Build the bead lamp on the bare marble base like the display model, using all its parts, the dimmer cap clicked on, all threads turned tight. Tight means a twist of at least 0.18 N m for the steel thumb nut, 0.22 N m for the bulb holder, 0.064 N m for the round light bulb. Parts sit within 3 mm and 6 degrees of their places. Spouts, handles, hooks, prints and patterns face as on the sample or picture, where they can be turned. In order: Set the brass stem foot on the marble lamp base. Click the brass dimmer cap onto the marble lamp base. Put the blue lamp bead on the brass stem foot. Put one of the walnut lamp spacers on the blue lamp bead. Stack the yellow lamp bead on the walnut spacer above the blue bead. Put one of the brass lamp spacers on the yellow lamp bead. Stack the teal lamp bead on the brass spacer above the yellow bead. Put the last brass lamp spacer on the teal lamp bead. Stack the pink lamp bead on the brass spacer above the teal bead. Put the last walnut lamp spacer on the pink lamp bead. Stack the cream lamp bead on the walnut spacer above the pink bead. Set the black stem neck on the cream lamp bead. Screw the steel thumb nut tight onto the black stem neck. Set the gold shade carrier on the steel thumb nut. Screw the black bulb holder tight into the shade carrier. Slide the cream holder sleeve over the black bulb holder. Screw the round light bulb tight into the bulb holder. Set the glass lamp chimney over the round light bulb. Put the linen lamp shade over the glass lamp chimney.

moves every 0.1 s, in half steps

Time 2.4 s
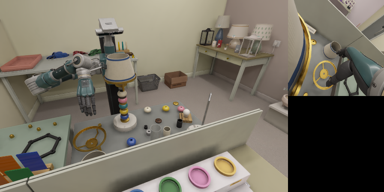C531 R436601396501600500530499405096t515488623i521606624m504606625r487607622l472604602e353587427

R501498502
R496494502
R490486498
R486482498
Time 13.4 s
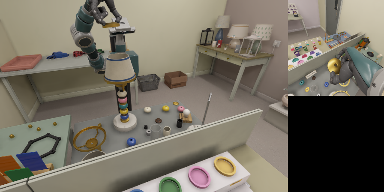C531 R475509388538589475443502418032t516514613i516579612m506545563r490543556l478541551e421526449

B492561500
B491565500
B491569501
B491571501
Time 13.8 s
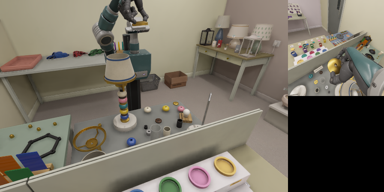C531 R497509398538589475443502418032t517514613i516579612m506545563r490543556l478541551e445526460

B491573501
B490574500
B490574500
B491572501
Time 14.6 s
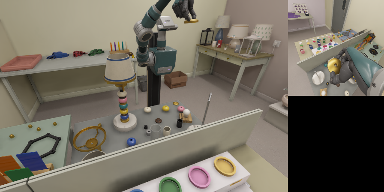C531 R552509423538589476443502418032t517514613i516579612m506545563r490543556l478541551e499527485

B493553500
B494547501
B495540501
B496533500
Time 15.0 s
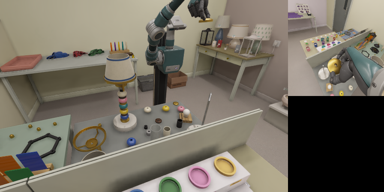C531 R571509432538589476443502418032t517514613i516579612m506545563r490543556l478541551e517527494

B496525500
B498517500
B499509500
hold
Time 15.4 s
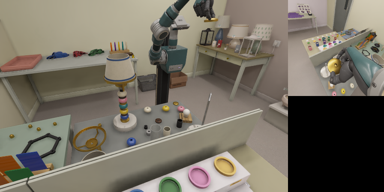C531 R578509436538589475443502418032t517514613i516579612m506545563r490543556l478541551e525527497

hold
hold
hold
hold
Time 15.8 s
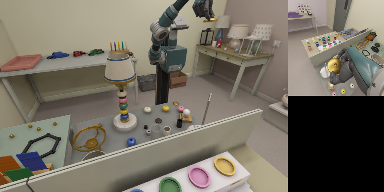C531 R577509435538589476443502418032t517514613i516579612m506545563r490543556l478541551e525527497

R505514496
R504532485
R504558471t501526492
R507576463
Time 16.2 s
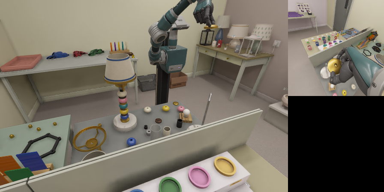C531 R578515432538589475443502418032t516514613i516579612m506545563r490543556l478541551e522530493

R508594454500498500500
R508606449e465560457
R510612448500498500500e467560460
R508612449500498500500e473562464
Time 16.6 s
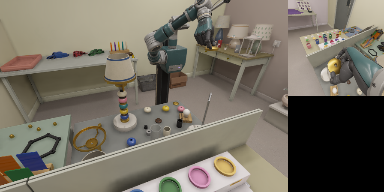C531 R580540419539589476444502417032t516514613i516579612m506545563r490543556l478541551e515542484

R509610446500496500500e481562467
R508610443e485562469
R508608443500498500500e491560473
R509608446500498500500e495558476
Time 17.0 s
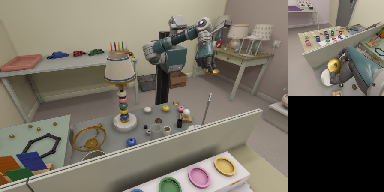C531 R582563407539589477446502416032t516514613i516579612m506545563r490543556l478541551e512555478

R507598456500498500500e495554480
R506586471500498500500e493546486
R502564486
R502544495
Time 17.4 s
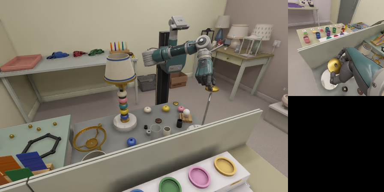C531 R582580401539589478447502415032t516514613i516579612m506545563r490543556l478541551e510564475

R502520499
hold
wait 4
R500496504
hold
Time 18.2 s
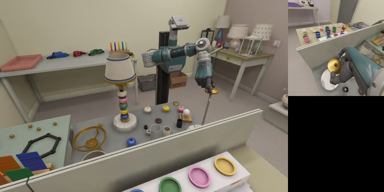C531 R582582400539589478447502415032t516514613i516579612m506545563r490543556l478541551e510566474

hold
hold
R501500502502500504500
R502504499506500508500
R502506499507500510500
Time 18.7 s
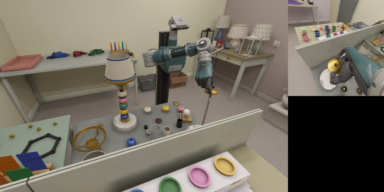C531 R582583400536591480447503415032t516514613i516579612m506545563r490543556l478541551e511566474

R502506499505500506500
R501506502
R500508504
R500506504
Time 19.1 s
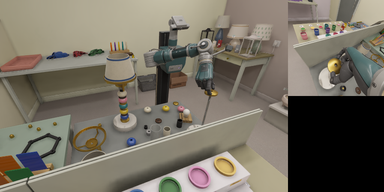C531 R582585400535592482447503415032t516514613i517579612m506545563r490543556l478541551e513566474

hold
Rt503526492
hold
R502498504
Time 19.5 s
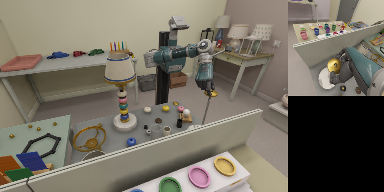C531 R582585400535592482447503415032t517514613i517579612m506545563r490543556l478541551e512566474

R502508504
R502526504
R502554504
R502578504e484534495
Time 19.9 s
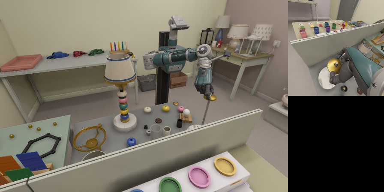C531 R582593400535592482447503415032t517515613i516579612m506545563r490543556l478541551e511569473

R502600504e481544494
R502614504e483552493
R501624502e488562493
R501626502498500501500e491562495
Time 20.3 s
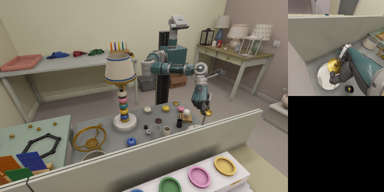C531 R582617399534592482447503415032t517515613i516579612m506545563r490543556l478541551e508579472

R502624504e496556497
R502622504
R501612502
R501600502
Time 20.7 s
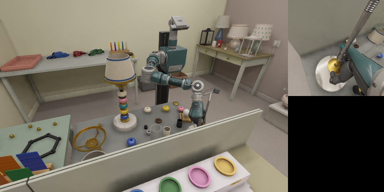C531 R582642399534592481447503415032t517515613i516579612m506545563r490543556l478541551e507591472

R501578502
R502554504e507522501
R502528504t500515496i501486496
R501506502t500501500i500499500
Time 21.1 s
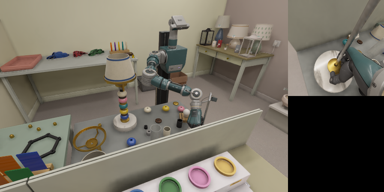C531 R582653399534592481447503415032t517515612i516579612m506545563r490543556l478541551e508597472

R501492502t500499502i500501502
R501486502i500502503
R499484503t500497504i500504505m500500501r500500501l500500501
R499480503t499495506i500506507m500499505r500498504l500499503
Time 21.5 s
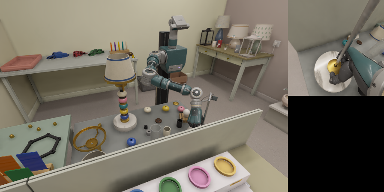C531 R582650399534592481447503415036t517513616i516582617m506545563r490543556l478541551e508596472

R501478502t499495505i500505505m500498507r500499504
R502486504t498496503i499503503m500499508r500498507l501498506
Ri499501501m500500506l500500504
Rt499498500m500501504r500500504l500500503
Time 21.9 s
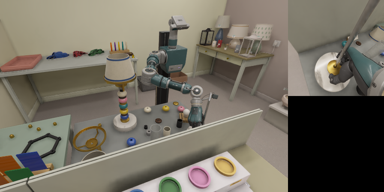C531 R582648400534592481447503415042t515508620i515587621m506543572r490540563l478540557e507595472

Rr500500502l500500502
Rr500500502
Rm500500501
Rt500498501i500503501
Rt501493503i500509503
Rt501487504i500514503
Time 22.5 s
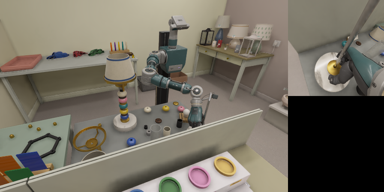C531 R582648399534592481447503415051t516503622i515593624m506544574r490540566l478540559e507595472

R501498502t499485502l500500501
Rt500488500i501509499
hold
Rt500497500
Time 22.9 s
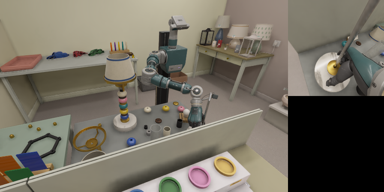C531 R582648399534592481447503416070t516489623i515604624m506544574r490540566l478540559e507595472

hold
hold
hold
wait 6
R486488512
